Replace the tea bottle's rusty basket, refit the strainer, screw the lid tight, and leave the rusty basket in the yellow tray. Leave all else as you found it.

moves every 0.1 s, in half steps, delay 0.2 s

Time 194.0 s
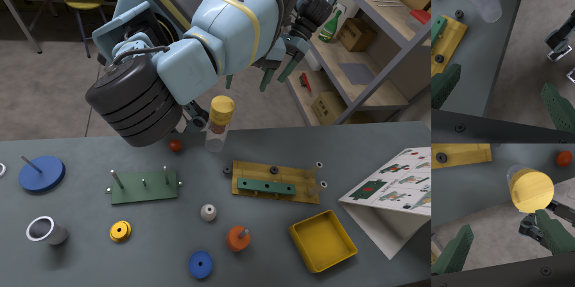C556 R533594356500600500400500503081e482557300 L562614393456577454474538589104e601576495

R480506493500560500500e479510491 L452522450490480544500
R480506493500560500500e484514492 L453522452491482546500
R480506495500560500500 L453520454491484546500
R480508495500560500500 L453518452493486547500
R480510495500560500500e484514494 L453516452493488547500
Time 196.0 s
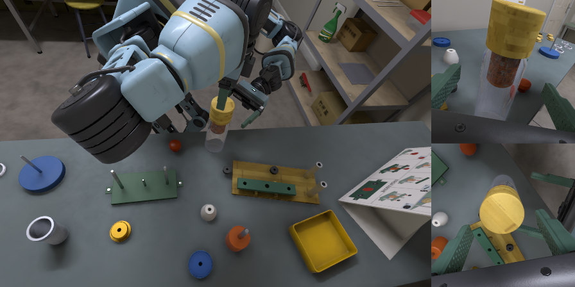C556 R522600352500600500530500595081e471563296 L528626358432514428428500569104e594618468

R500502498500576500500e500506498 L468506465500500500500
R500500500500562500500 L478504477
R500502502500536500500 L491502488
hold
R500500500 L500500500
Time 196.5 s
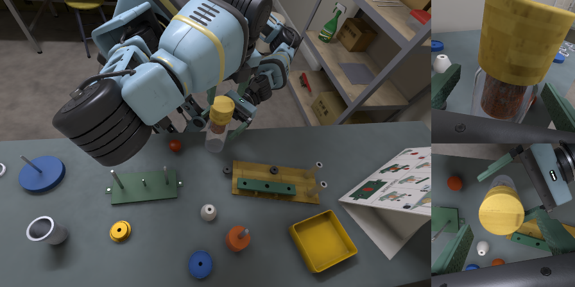C556 R522601352500600500591500542081e471564296 L517628347431514429428500569104e589618456

hold
L500500500500500500460
L499500502500500500460
L499500502500500500460
L499500502500500500467
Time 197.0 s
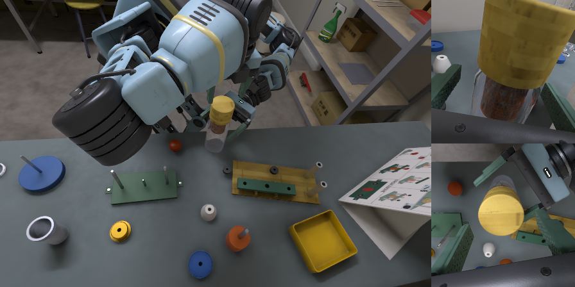C556 R522601352500600500593500538081e471564296 L516628346432514428428500569096e589618455

hold
hold
R500506498500516500500 L500500500
R500512498498532500500
R498516499498542500500
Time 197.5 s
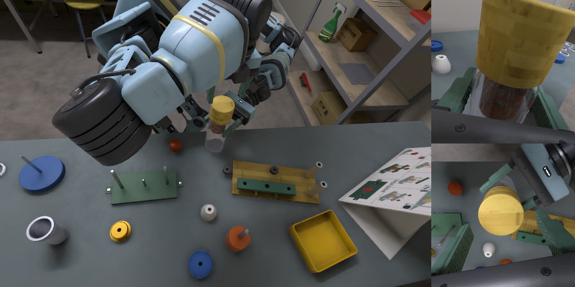C556 R522601352500600500593500536081e471564296 L516628346432514428428500569066e589617455

R498520499500550500500
R500522498500554500500
R500522498500554500500
R500520500500554500500e492498500
R500522500500550500500
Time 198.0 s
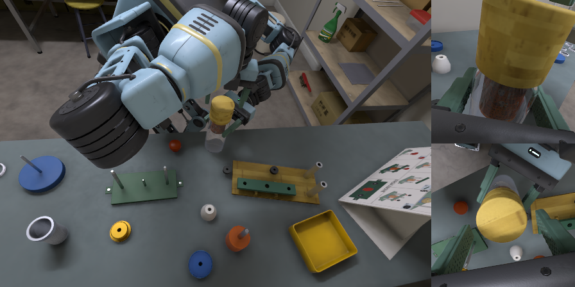C556 R522606352500600500600500492081e470565295 L516628346432514428428500569066e589618455

R500522500500532500500
R500522500500514500500
R500514500
hold
hold
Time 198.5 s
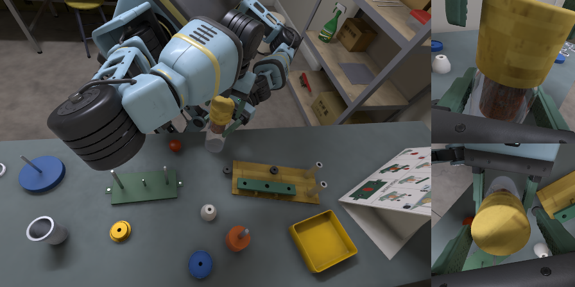C556 R522612351500600500592500462081e469566295 L516628346432514428428500569066e589617455

hold
R498500500500500500475
R496500501
hold
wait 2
R500498498500478500500
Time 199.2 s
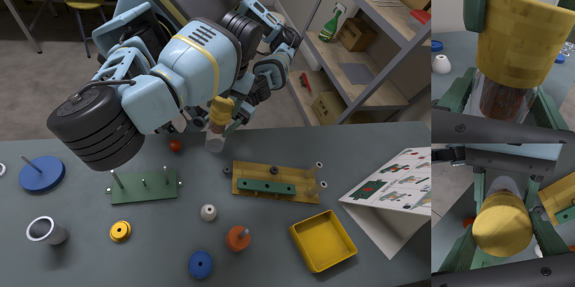C556 R521612352500600500592500462065e469567295 L516628346432514428428500569066e589617455

R500498498500452500500
R500498500500426500500
R498498500500406500500e502502500
R498498500500396500500
R498498500502394500500
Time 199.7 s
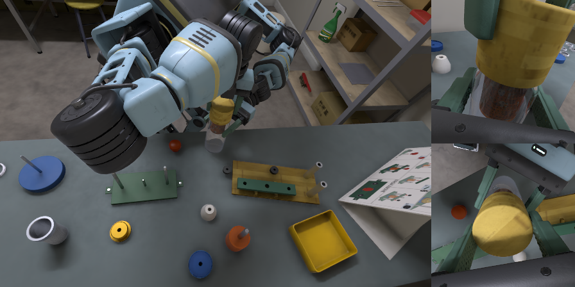C556 R521612351500600500600500504065e469568295 L516628346432514428428500569066e589617455

R500498500502396501500
R500498500500396502500e503506497
R498498500500396502500
R498498500500396502500
R498498499500396502500
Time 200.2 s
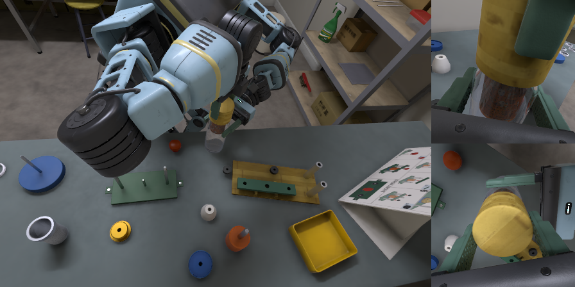C556 R521612352500600500559500581065e471570294 L516628346432514429428500569066e589617455

R498498499500396502500e501508498
R498498499500396502500
R498500499501396504500
R498500499499396504500e505508497
R498500499499396502500
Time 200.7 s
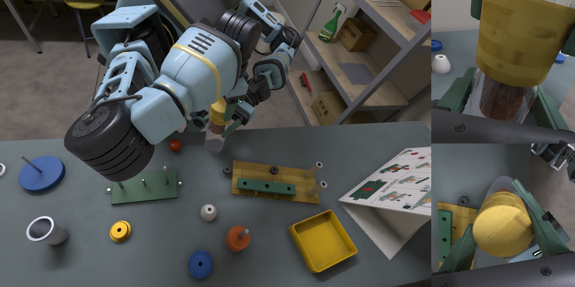C556 R521612352501600500456500590065e472573294 L516628346432514428428499569066e589617455

R497500497499394502500
R497500497499396504500e508508500
R497500497499396504500
R497500497499396502500
R497500497499396502500e509506502
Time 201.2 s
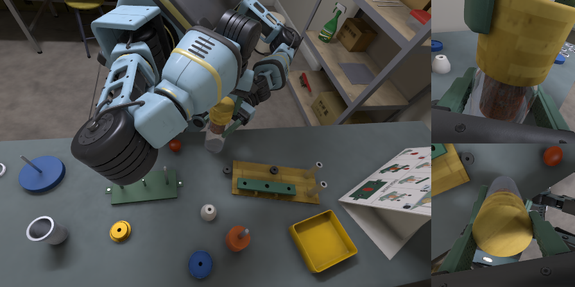C556 R521612352501600501401501512065e473576293 L516628346432514428428499569066e589617455

R499500496497394503500
R499500496497396503500
R499500496497396503500e510510498
R499500496497396503500
R500500498496396501500
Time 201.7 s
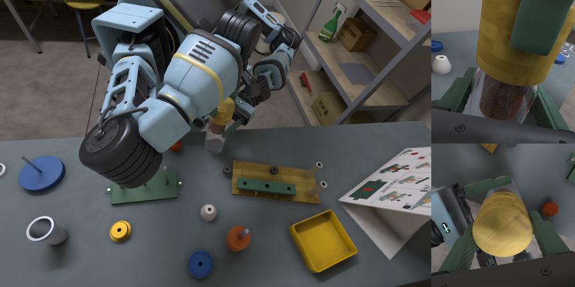C556 R521612352501600501436502423065e474579293 L516628346432514428428500569066e589618455

R500500498498396500500e511508503
R499500496498394500500
R499500496498396500500
R500500498498402500500e511508501
R500500498498440500500
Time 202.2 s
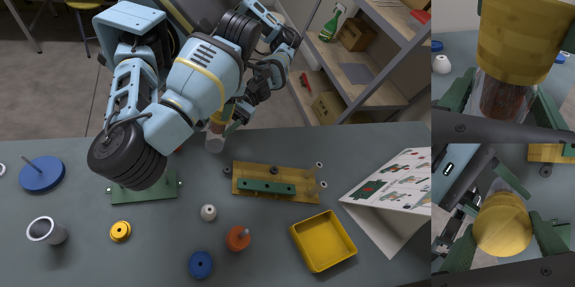C556 R521612352501600502520501402065e476582293 L516628346432514428428500569066e589617455

R500500498498480500500
hold
hold
R500500500498500500513
hold
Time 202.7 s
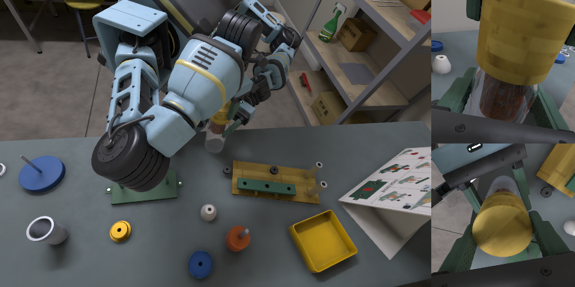C556 R521612352500600501563501422065e477584293 L516628346432514428428500569066e589617455

hold
hold
R500500500498514500500
R500500500498534500500
R500500500500560498500
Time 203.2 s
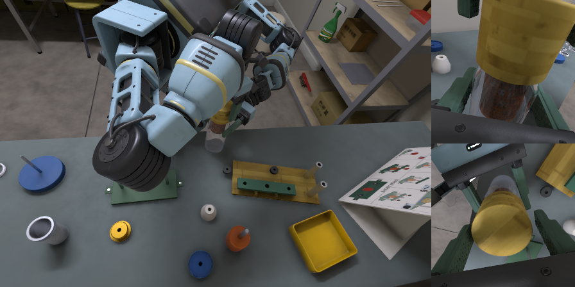C556 R521612352500600500562500421078e478584293 L516628346432514428428500569066e589618455

R500500500500584498500
R500500500500598500500e488482501
R500500500500604500500
R500500500500606500500
R500500500500604500500
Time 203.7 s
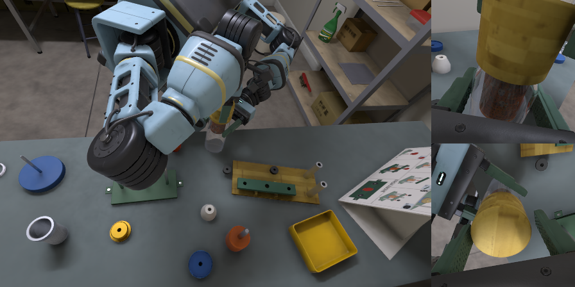C556 R521611352500600500495500400078e477581293 L516628346432514428428500569066e589618455

R500500500498604500500e494484501
R500500500498604499500
R500498500500606498500
R500500500500604500500
R500500500500604500500e495486503
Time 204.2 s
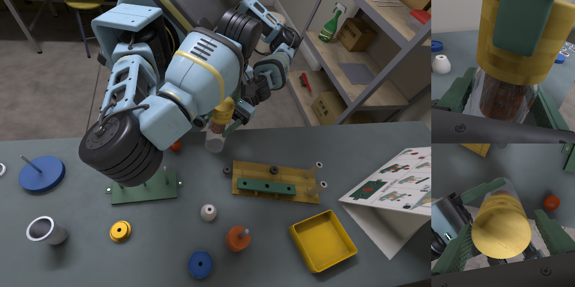C556 R521612352500600500419500441078e475578293 L516628346432514428428500569066e589618455

R500500500500604498500
R500500500500604498500
R500500500500604500500e494490501
R500500500498604500500
R500500500498604500500
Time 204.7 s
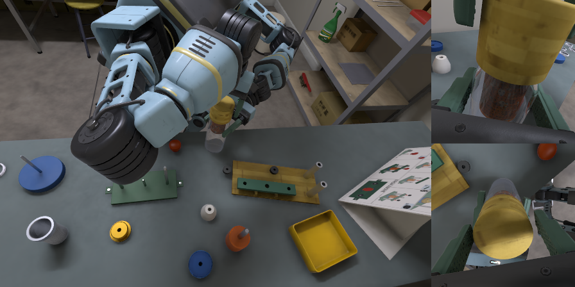C556 R521612352500600500411500545078e473576293 L516628346432514428428500569066e589618455

R500500500500604500500e492486502
R500500500500604500500
R500500500500606498500
R500500500500606498500
R500500500498604500500e494486501
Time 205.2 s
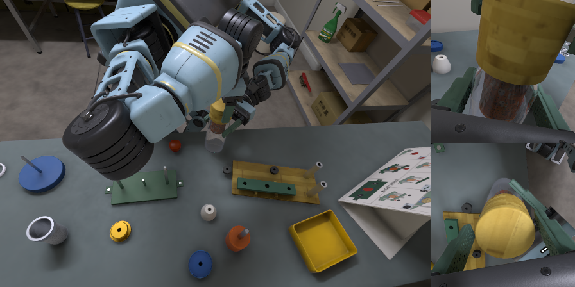C556 R521612351500600500489500599078e472572294 L516628346432514428428500569066e589618455

R500500500498604500500
R500498500500604500500
R500500500500604500500e494492501
R500500500500604500500
R500500500498604500500e495486503
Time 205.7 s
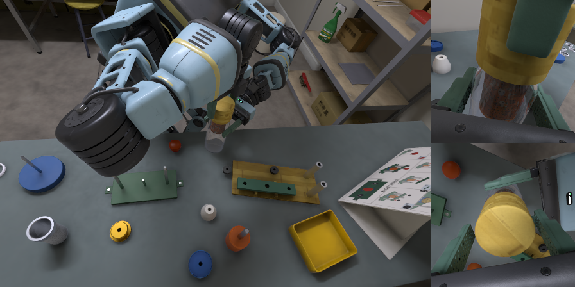C556 R521611351500600500578500563078e470570294 L516628346432514428428500569066e589618455

R500500500498606500500
R500500502500604500500
R500500500500580500500
R500500500500538500500
R500500500500510500500
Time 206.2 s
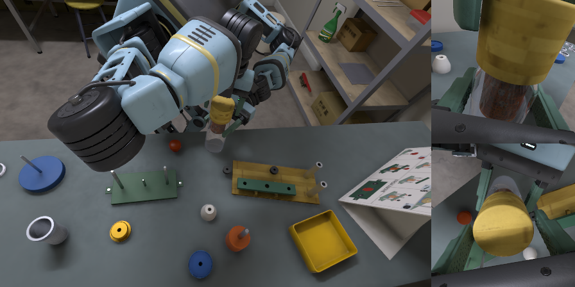C556 R521612352500600500596500472078e469567295 L516628346432514428428500569066e589618455

hold
hold
R500500502500500500482
R502500501500496500500
R502500501500476500500
R500500502500454500500e502498500
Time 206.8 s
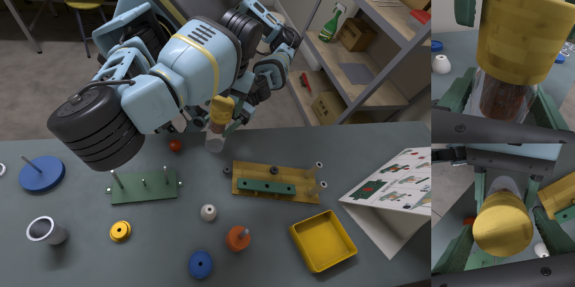C556 R521612352500600500593500462069e469567295 L516628346432514428428500569066e589618455

R500500500500426500500
R500500500500404500500
R500500500502396500500e504510499
R500500500502396500500
R500500500500394500500
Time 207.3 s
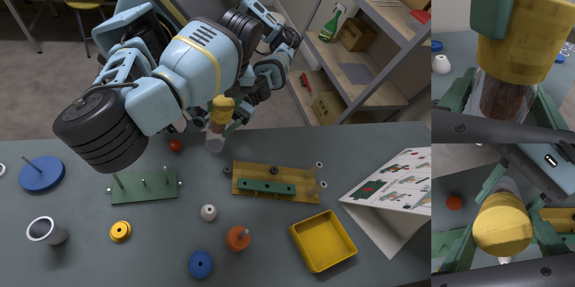C556 R521611352500600500597500525065e470568295 L516628346432514428428500569066e589618455

R500500500502394501500e504506499
R500500500502394501500
R498500500502394500500
R498500500500394502500
R500500500500394502500e506508499
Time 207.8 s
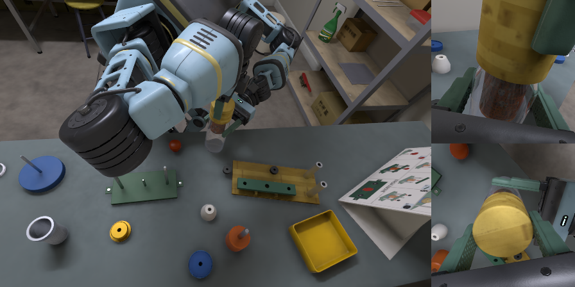C556 R521611352500600500530500595065e471570294 L516628346432514428428500569066e589617455

R500500500502394501500
R498500500502394501500
R498500499500394502500
R500500500500396502500e503508497
R500500500500394502500
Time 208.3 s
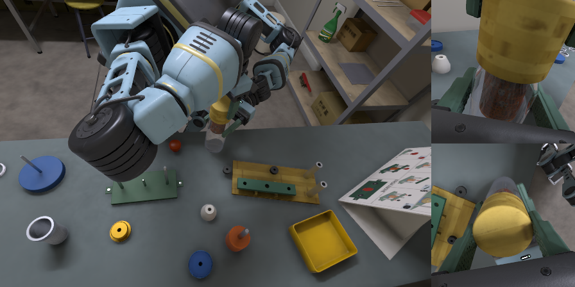C556 R521611352501600500435501576065e473574294 L516628346432514428428500569066e589617455

R500500498501394504500
R500500498501394504500e505512497
R498500499500394502500
R498500499499394502500
R500500498499394502500e511508501
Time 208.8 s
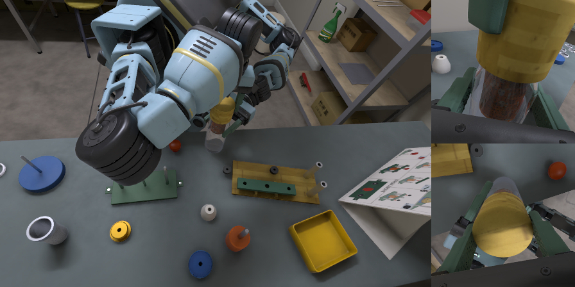C556 R521611352501600500401501486065e474577293 L516628346432514428428499569066e589618455

R500500498499394504500
R500500498499394502500
R500498498499396502500e510510500
R500498498499396502500
R500496498499394502500e513508501
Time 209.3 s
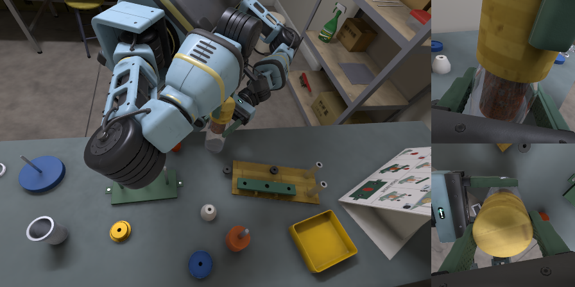C556 R521611352501600501459501409065e476580293 L516628346432514428428500569066e589618455

R500494500499394502500
R500494500498394500500e515508502
R500494500498402500500
R500494500500438500500
R500498500500478500500
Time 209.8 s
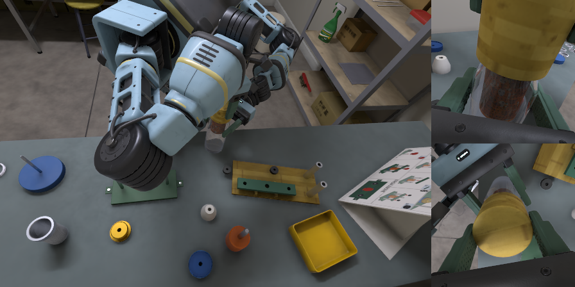C556 R521610352500600500554500416065e478583293 L516628346432514428428500569066e589618455

R500500500
hold
R500498500
R500484500
R500466500
R500454498500504500500e505472505
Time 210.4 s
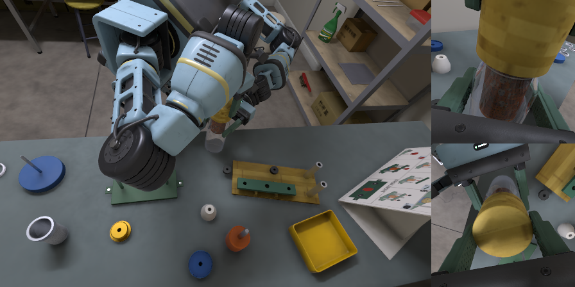C556 R521610352500600500569500427065e480584293 L516628346432514428428500569066e589617455

R498450490500508500500
R491462473500514500500
R482478453500520500500
R474496430500528502500
R470514413500534502500
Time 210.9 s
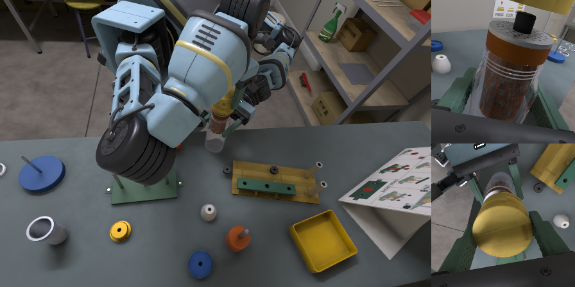C556 R520599349500600500564500423065e479579294 L516628346432514428428500569066e589617455

R467528407500538500500
R467534407498538499500
R467540409498538500500
R469544411500538500500
R469548411500538500500
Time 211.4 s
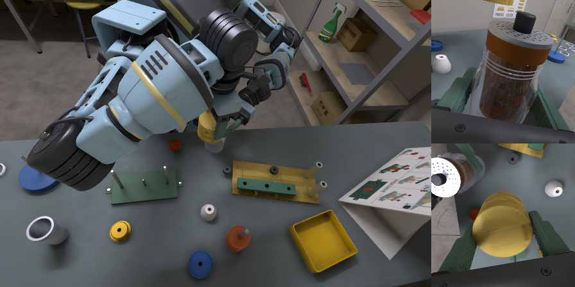C556 R512603326500600500537500407065e452584293 L516628346432514428428500569066e589617455

R471550417498536500500
R479540439498528500500e456508515
R488528462498518500500e479518507 Le501502498
R493522471500514500500e489522505 Le498502500
R492522469500514498500e489524505 Le498496500
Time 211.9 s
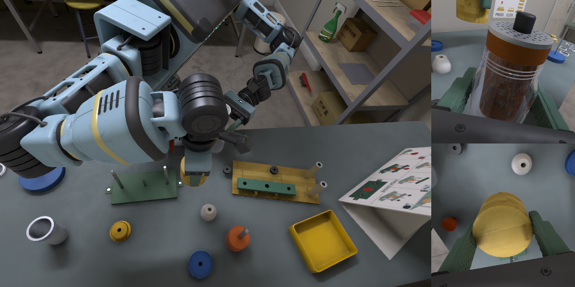C556 R505615304500600501504501400065e432586299 L516628346432514428428500569066e589617455

R489530466500516500500e485526508
R484542452500522500500e482528511
R478556437500530500500e474518513
R476568430500536500500
R475576432498538500500
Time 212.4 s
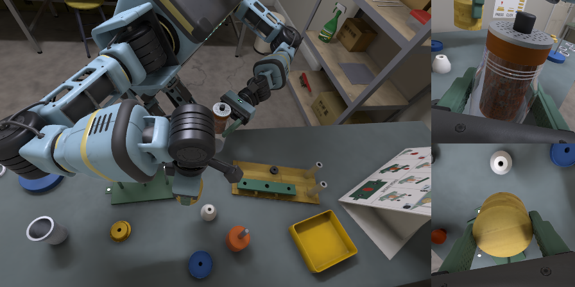C556 R502622294500600500489500401065e428592301 L516628346432514428428500569066e590617455

R480578443498536500500
R485578458498534500500
R492564475498526500500
R496548491500514500500
R500528498500506500500
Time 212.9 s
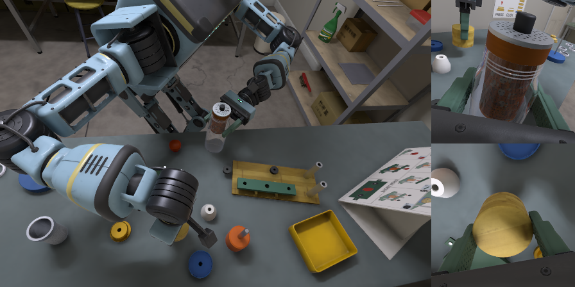C556 R496643278500600500457500410065e423594303 L516628346432514428428500569066e589617455

hold
hold
hold
hold
R500506500
R500510500
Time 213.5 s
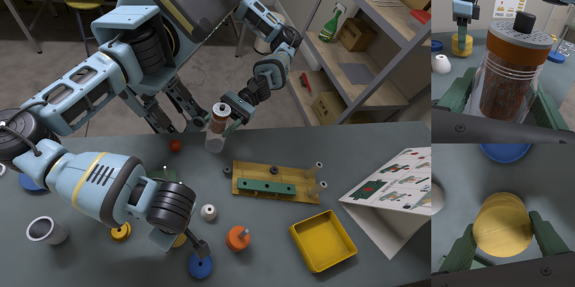C556 R496650276500600500450500413065e423594303 L516628346432514428428500569066e589617455

R500510500
R500508500
hold
hold
R500500500500500500518
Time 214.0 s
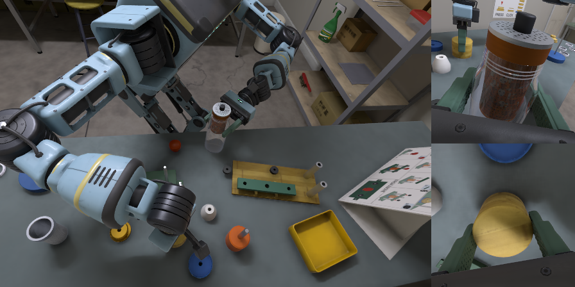C556 R496652276500600500450500413065e423594303 L516628346432514428428500569066e589617455

hold
hold
hold
R500498500e502506500
R500484500e497508503
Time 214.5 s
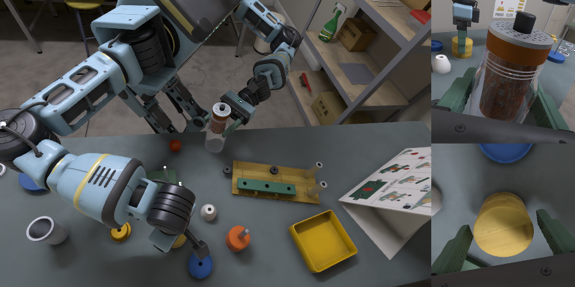C556 R496652276500600500450500413083e423594303 L516628346432514428428500569066e589617455

R500468500
R500448502500502500500
R502434508500506500500
R508424523500514500500
R515420542500522500500
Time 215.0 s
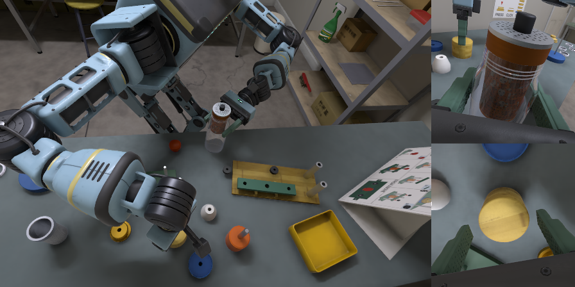C556 R496643277500600500449500414083e423595304 L516628346432514428428500569066e589617455

R520424557500524502500
R526430570500524502500
R528438578500524500500
R529444583500524500500
R530450585500524500500
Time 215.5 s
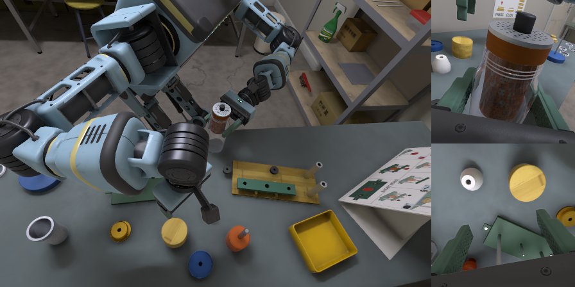C556 R501623291500600500433500426083e427592301 L516628346432514428428500569066e589617455

R532454587500524500500
R533458591502526500500
R533460593502526500500
R533464593502524500500
R534468595500524500500
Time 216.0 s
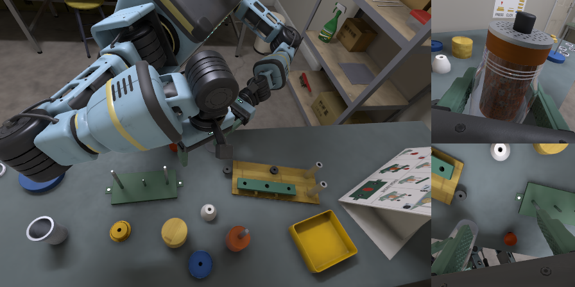C556 R509610316500600499417500444083e438585297 L516628346432514428428500569066e589617455

R534474597500524500500e579444495
R536478594502524500500
R533484589502522500500
R528494578502520500500
R519506553502514500500
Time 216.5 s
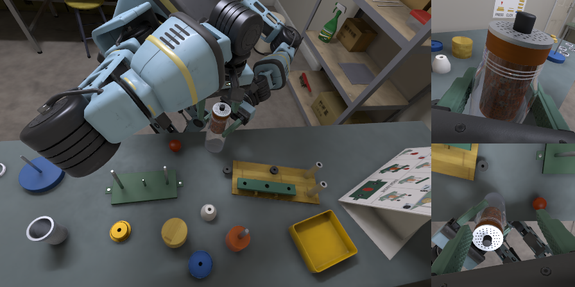C556 R518602342500600499407500464083e459571294 L516628346432514428428500569066e589617455

R512514530502510500500
R505512513
hold
hold
hold
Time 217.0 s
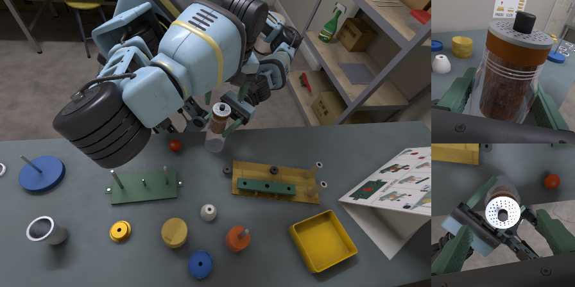C556 R521604352500600500403500474083e471565296 L516628346432514428428500569066e589617455

R500514500500500500460
R500528500500500500460
R500532500500500500460e495508497
R500528500500500500466
R500516500
hold
